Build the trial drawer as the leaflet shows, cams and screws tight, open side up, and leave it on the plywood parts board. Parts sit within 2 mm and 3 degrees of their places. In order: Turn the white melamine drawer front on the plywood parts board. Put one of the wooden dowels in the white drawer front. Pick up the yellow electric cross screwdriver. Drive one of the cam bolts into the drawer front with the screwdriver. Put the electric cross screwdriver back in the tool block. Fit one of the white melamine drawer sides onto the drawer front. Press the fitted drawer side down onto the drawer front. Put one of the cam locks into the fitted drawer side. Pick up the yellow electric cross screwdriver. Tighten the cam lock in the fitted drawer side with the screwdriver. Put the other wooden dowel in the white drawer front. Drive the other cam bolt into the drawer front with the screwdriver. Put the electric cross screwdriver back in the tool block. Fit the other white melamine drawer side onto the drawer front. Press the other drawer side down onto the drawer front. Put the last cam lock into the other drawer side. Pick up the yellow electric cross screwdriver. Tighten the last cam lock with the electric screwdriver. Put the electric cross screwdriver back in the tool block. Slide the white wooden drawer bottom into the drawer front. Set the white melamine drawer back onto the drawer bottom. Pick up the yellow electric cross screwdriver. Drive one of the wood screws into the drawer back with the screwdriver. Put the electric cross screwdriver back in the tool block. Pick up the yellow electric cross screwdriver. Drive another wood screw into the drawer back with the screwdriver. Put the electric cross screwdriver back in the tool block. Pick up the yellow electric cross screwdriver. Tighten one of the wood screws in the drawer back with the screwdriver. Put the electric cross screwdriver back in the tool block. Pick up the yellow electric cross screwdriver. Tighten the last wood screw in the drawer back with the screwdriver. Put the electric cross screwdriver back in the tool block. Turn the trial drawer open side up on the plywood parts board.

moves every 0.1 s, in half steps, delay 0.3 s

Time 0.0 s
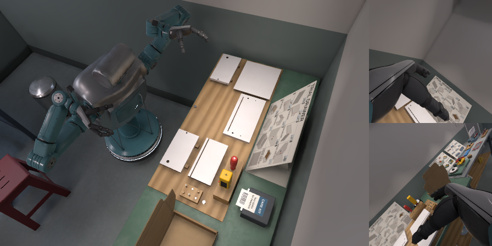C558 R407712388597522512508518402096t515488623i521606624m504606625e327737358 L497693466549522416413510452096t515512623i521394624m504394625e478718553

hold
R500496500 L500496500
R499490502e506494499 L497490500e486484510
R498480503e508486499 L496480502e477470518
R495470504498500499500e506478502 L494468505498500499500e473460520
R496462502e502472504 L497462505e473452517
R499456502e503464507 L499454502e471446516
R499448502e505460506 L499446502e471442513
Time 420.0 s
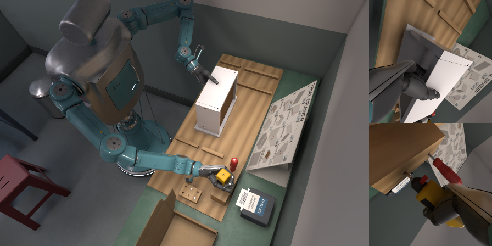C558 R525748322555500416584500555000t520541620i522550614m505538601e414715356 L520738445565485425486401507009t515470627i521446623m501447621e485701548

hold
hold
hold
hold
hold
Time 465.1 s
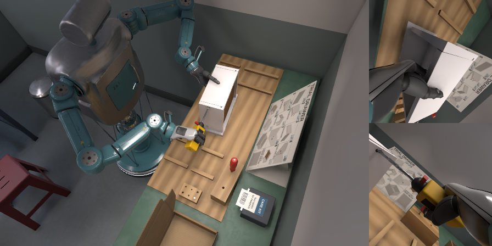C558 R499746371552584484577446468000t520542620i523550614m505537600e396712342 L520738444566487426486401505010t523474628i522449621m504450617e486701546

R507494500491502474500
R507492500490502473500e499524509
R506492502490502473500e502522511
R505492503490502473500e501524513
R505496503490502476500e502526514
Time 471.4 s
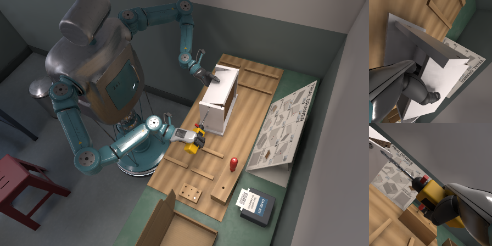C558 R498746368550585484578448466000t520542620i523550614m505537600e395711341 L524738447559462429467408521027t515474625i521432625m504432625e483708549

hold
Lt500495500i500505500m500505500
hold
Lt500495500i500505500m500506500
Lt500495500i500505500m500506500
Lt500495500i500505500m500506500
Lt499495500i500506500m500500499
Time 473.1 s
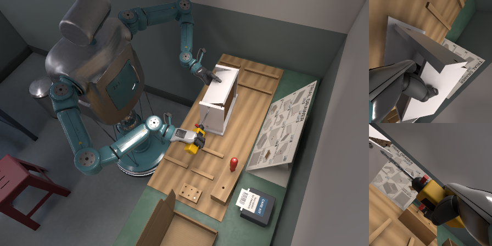C558 R498746368550585484578448466000t520542620i523550614m505537600e395711341 L525739448559462429467408521008t515464624i522441625m504440625e482708551

hold
hold
hold
Lt500487497i499517493m502515492
Lt500486497i499518493m502516491
hold
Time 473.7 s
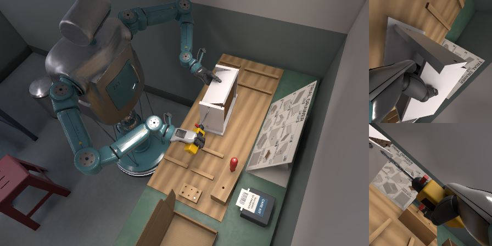C558 R498746368550585484578448466000t520542620i523550614m505537600e395711341 L525739448560463429467408521008t515464624i521441625m503440626e482708551

Lt500481495i498514494m501511494
Li498512495
Lt500481496
hold
hold
hold
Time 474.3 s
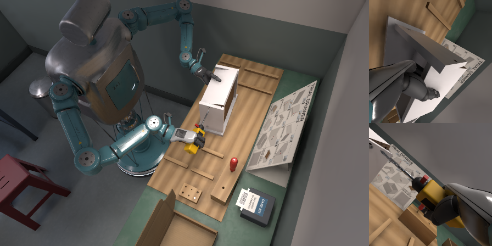C558 R498746368550585484578448466000t520542620i523550614m505537600e395711341 L525739448559462429467408521010t515469626i522445625m504445623e482708551

hold
L499496502502500501500
L499494502504498501500
L499494502504498501500
L499494502503498502500
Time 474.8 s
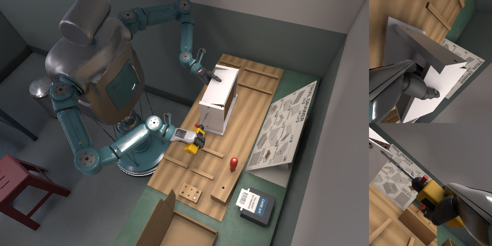C558 R498746368550585484578448466000t520542620i523550614m505537600e395711341 L525739448560463429467408521010t515469627i522444625m505444624e482708551

L498494503504498505500
L496496502504500508500
L499496502506500509500
L499496502505500511500
L499498502503500510500
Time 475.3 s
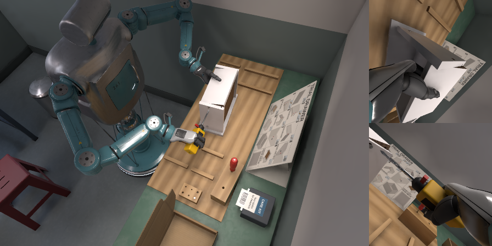C558 R498746368550585484578448466000t520542620i523550614m505537600e395711341 L524737448562467428470406517010t515469627i522444625m505444624e482706551

L499498502504500508500
L499498502504500505500
hold
hold
L500498503500500503500
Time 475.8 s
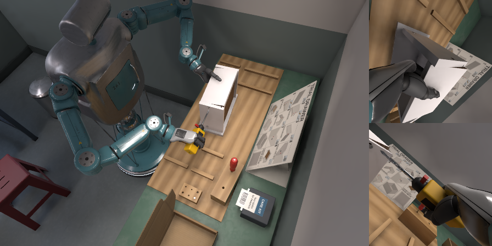C558 R498746368550585484578448466000t520542620i523550614m505537600e395711341 L524737449564475427478403513010t515469627i522444625m505444624e483702551

L500498503501500506500
L499498502503500507500e504482498
L499498502503500507500e504482498
Le501492498
L500498503502500504500
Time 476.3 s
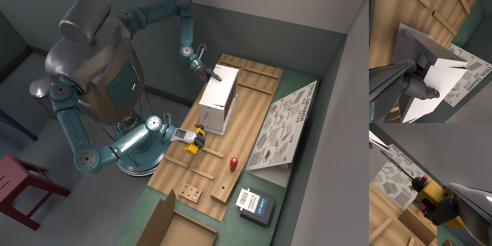C558 R498746368550585484578448466000t520542620i523550614m505537600e395711341 L524737449565478427481403512010t515469627i522444625m505444624e483701551

L500500503503500507500
L500500503503500507500
L500498503503500507500
L499498502503500507500
L499498502503500507500
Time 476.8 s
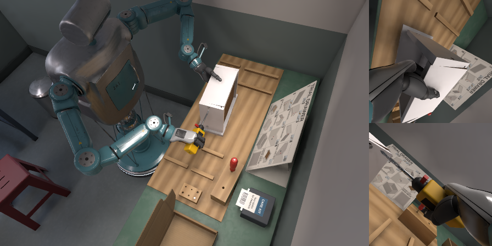C558 R498746368550585484578448466000t520542620i523550614m505537600e395711341 L524737449566483427486402510010t515469627i522444625m505444624e483698551

L500498500504500505500
hold
hold
L500500503
hold
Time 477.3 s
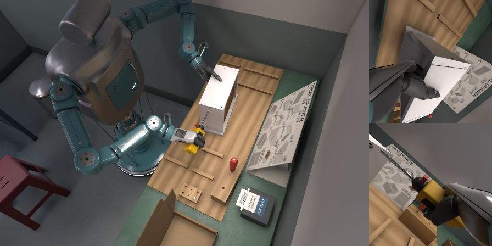C558 R498746368550585484578448466000t520542620i523550614m505537600e395711341 L524737449567489426491401507010t515469627i522444625m505444624e484696551

R499498502
R501500506500498500500 L499500502499500502500
R503502510500496500500
R503502510499494502500
R503500510
hold
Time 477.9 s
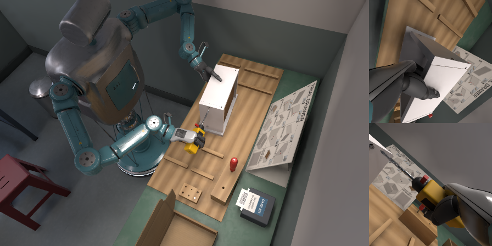C558 R498746369550585484578447467000t520542620i523550614m505537600e395711341 L524737449566489426492401508010t515469627i522444625m505444624e484696551

R500498503500498500500
hold
hold
hold
R502500501
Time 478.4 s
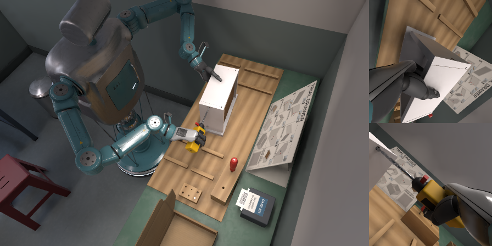C558 R499746370550585485580448470000t520542620i523550614m505537600e395711342 L524737449567489426492401508010t515469627i522444625m505444624e484696551

R502500504
R501498506
R501496506
hold
R501498506
R501498506
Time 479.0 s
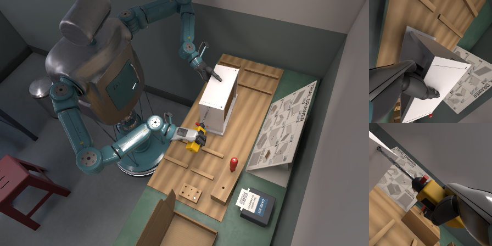C558 R499747371550585485580448470000t520542620i523550614m505537600e396712342 L524737449566489426492401508010t515469627i522444625m505444624e484696551

R502500504 L500500500
R502500504
L498498499
R503498507499500502500 L498498499
hold
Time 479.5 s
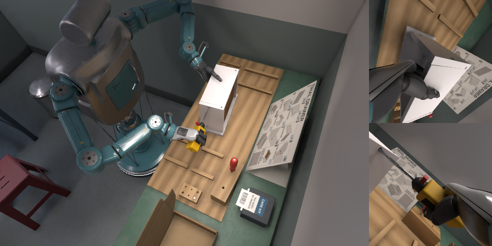C558 R499747371551585485580447470000t520542620i523550614m505537600e396712342 L524737449567489426492401508010t515469627i522444625m505444624e484696551

L498500499498500499500
hold
R501500508
hold
hold
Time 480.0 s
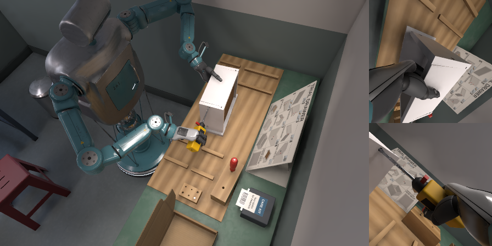C558 R500747371551585486579447471000t520542620i523550614m505537600e396712342 L524737449567489426492401508010t515469627i522444625m505444624e484696551

hold
R501498508
R503498510 L498498496
R503500512
L496498495
R503500512 L496498492
R503498512
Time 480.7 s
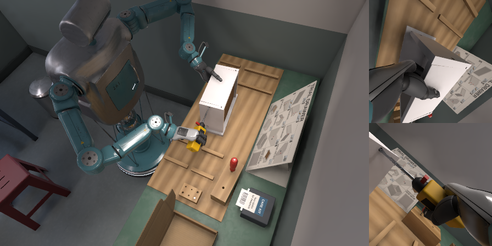C558 R500747372551585486579447470000t520542620i523550614m505537600e396712342 L524737449567489427492401508010t515469627i522444625m505444624e484696551

R504500515 L494500491
hold
L493498490
hold
hold
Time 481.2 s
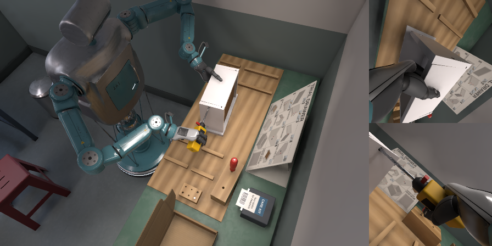C558 R500747372551585486579447470000t520542620i523550614m505537600e397713343 L524737448567489427492401508010t516469627i522444625m505445623e484696550

R503498517
Re517492507
L494500488
hold
hold
hold
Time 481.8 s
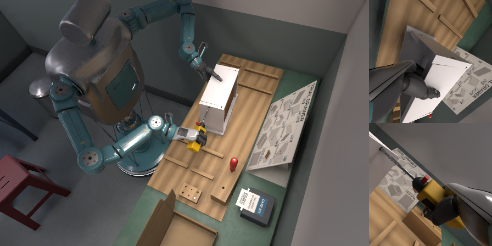C558 R500747372552584486579447470000t520542620i523550614m505537600e397713342 L524737448567489427492401507010t516469627i522444625m505445623e484696550

R504498518
hold
hold
hold
hold
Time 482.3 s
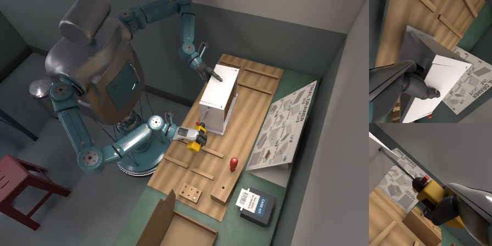C558 R500747372552584486579446470000t520542620i522550614m505537600e397712342 L524737448568489427491401507010t516469627i522444625m505445623e484696550

hold
hold
hold
R504498518
hold
